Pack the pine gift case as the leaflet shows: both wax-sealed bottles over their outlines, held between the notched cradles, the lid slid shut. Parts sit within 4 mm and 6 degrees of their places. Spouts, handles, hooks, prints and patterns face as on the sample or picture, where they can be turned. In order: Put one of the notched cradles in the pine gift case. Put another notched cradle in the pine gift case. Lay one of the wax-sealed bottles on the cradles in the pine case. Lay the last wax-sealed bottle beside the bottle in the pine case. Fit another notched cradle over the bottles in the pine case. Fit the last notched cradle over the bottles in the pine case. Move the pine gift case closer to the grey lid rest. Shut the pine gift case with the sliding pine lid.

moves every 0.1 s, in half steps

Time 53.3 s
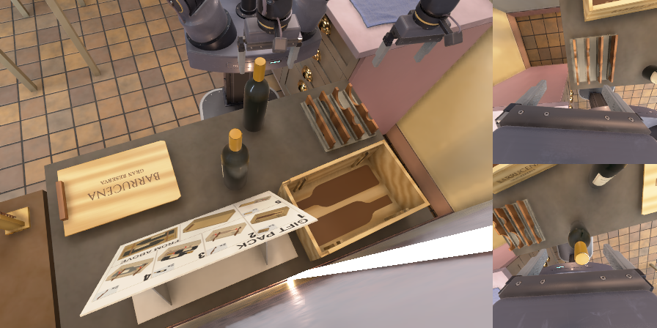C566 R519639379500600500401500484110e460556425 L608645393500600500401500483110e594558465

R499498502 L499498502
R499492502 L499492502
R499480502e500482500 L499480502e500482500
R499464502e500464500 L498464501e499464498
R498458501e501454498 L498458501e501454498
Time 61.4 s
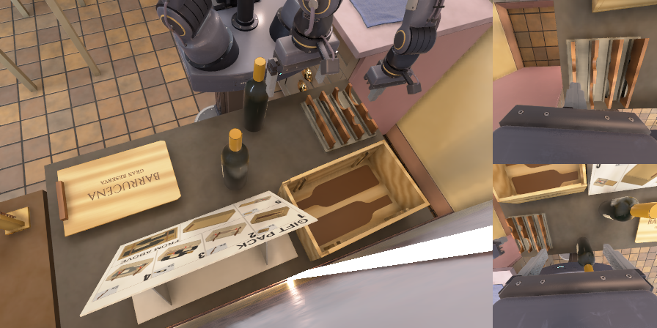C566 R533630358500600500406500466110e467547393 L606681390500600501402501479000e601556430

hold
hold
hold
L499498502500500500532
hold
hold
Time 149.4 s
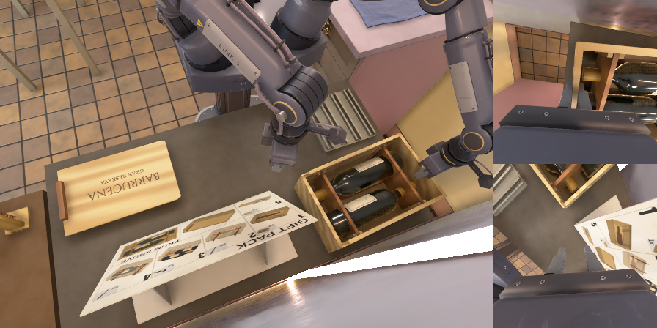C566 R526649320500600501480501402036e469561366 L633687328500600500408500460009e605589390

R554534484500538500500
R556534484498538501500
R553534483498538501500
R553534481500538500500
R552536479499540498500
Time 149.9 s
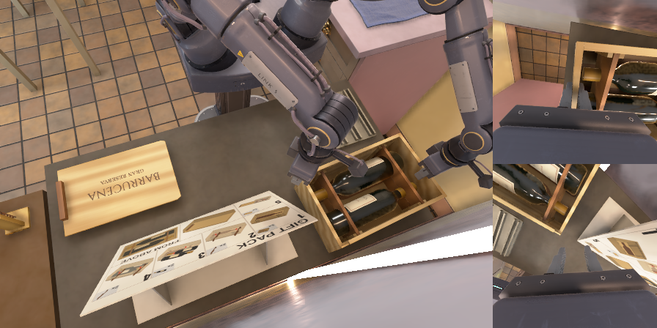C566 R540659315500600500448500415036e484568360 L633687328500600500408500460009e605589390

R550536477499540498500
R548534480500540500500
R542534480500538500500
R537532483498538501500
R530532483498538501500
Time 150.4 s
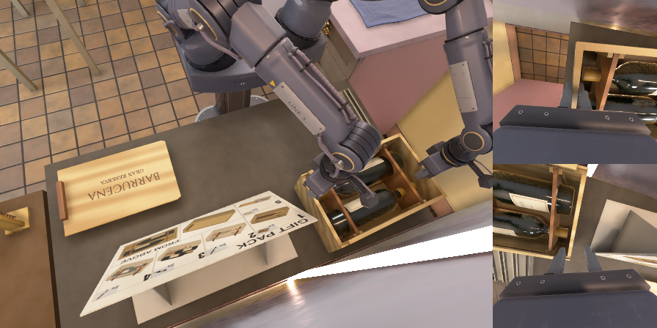C566 R552668309500600500421500439036e497578356 L633687328500600500408500460009e605589390

R523526487499534498500
R515520494499528498500
R506512498499522498500
R502508501500514500500
hold
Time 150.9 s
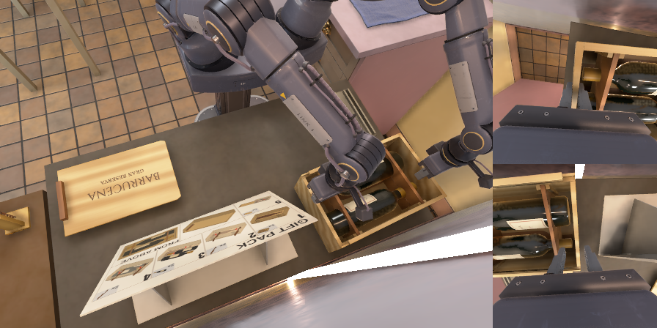C566 R556673307500600500409500460036e502583355 L633687328500600500408500460009e605589390

hold
hold
R496506499
R493518498 L506498505
R493536498
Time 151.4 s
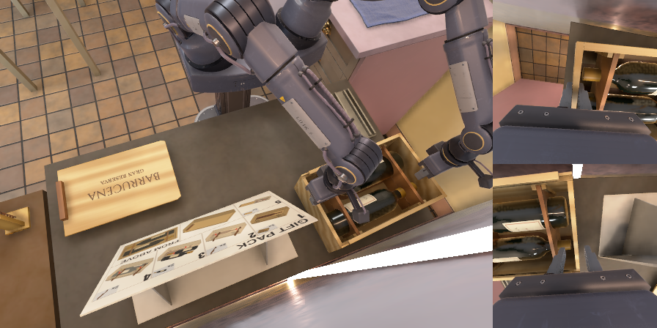C566 R555676307500600500408500460036e502584355 L633687328500600500408500460009e605589390

R496550499
R496552501
R498544501
R499532502
R499522502
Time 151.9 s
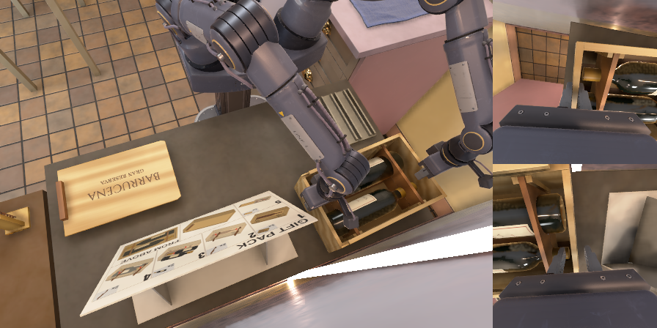C566 R555688306500600500408500460036e504589352 L633687328500600500408500460009e605589390

R499510502
hold
hold
R501498502498500501464
hold
hold
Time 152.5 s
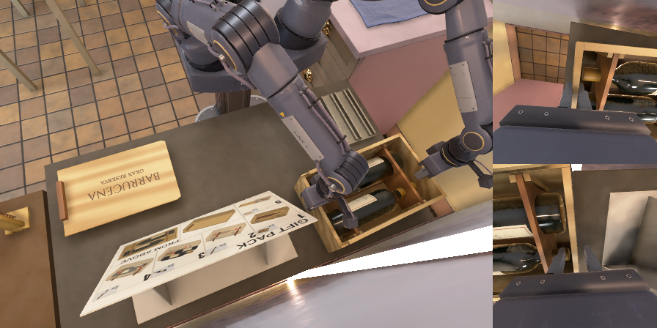C566 R555689306500600500408500460036e504590352 L633687328500600500408500460009e605589390

hold
hold
hold
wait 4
R498494501 L504494505
R498488501 L504488505
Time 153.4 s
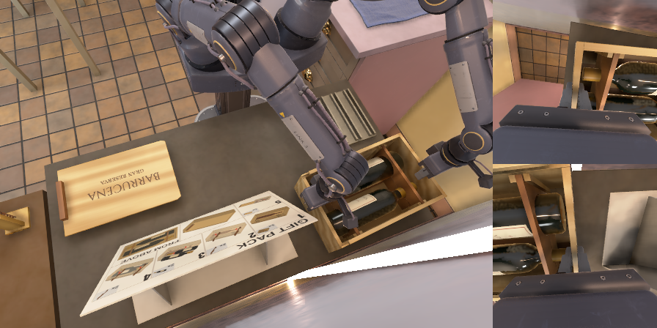C566 R555689306500600500408500460009e504590352 L633687328500600500408500460009e605589390

R498480501 L504480505
R498472501 L504472505
R496466501 L503466503
R496466499 L502464501
R496464499
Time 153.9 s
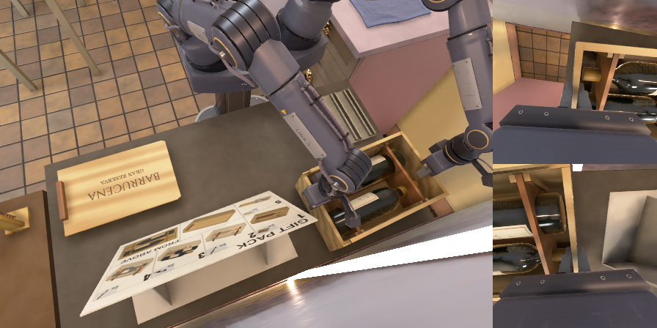C566 R555687307499600500408500460009e504588353 L634685328499600501409500460009e605587391

L502468501
R497476497499500498500
hold
R495484497 L502482499
R496484499
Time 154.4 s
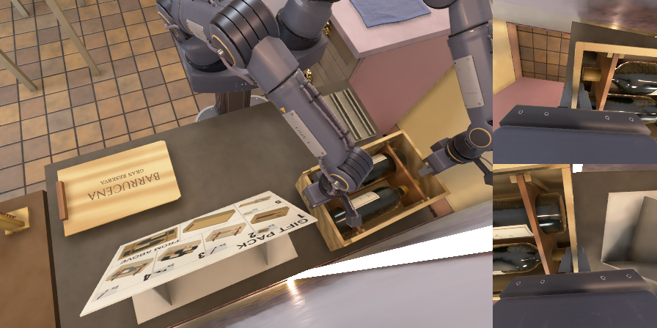C566 R555685307500600501409500460009e503587353 L634683329500600501409500459009e604587392

R493476504 L500474506
R487464514 L494462516
R479450535 L487448533498502499500
R472444554498502499500 L479442550498504499500
R464452571 L473448566
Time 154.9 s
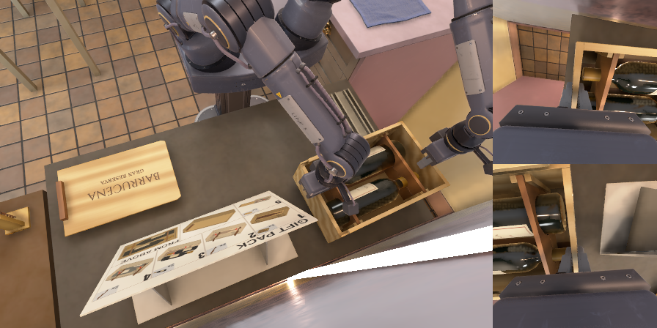C566 R552679314500600500408500461009e499579357 L631678334500600500408500460009e603578397

R462466578500502500500e467448528 L471462573500504500500
R461478582 L470476575500504500500
R459482583500502500500 L470480575
R455484584500504500500 L466482576498504501500
R453484582 L463482575500504500500
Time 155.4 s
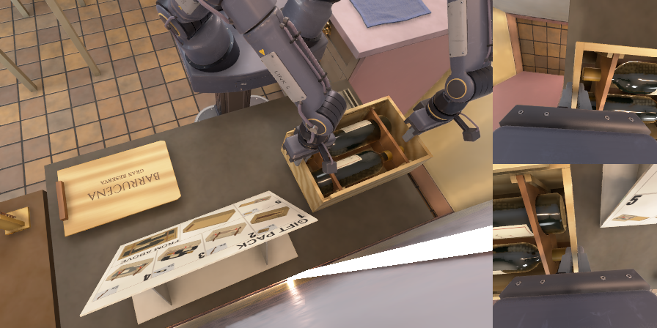C566 R543676335500600500407500463009e492566366 L622675354500600500407500463010e600565410

R445484576500502500500 L456482571500504500500
R439486570500502500500 L449482567
R431486564500502500500 L440484559498504501500
R423488558 L433484550
R417488543500502500500 L428484538500504500500
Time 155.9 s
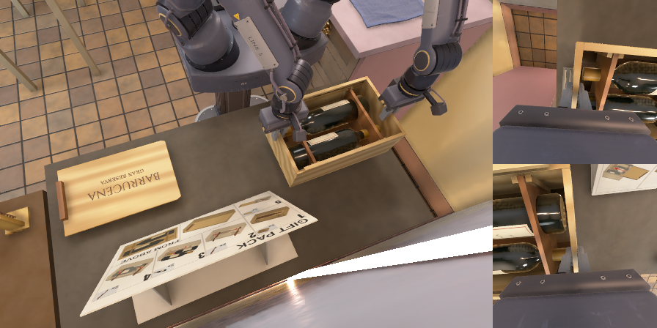C566 R528676352500600500406500465009e483556375 L608675370500600500407500465009e595557420

R411488532500502500500 L420486527
R407488516 L417486516498504501500
R406488506 L416486505
R407490496 L417486493
R407490487501502502500 L415488485
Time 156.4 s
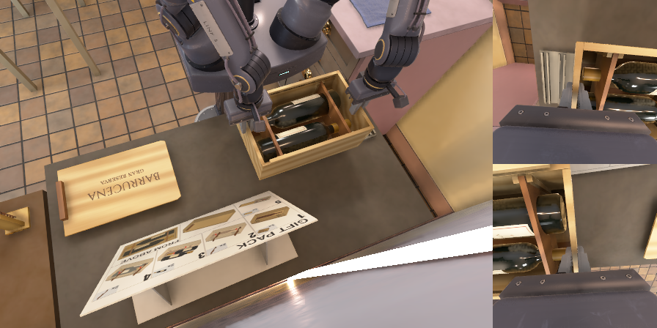C566 R506676356501600500406501466009e468552381 L586674373500600500406501465010e586553421

R408490479 L419488478
R411492472 L418488474
R413494471 L421490473
R416500470 L423498472
R438520478 L446518480
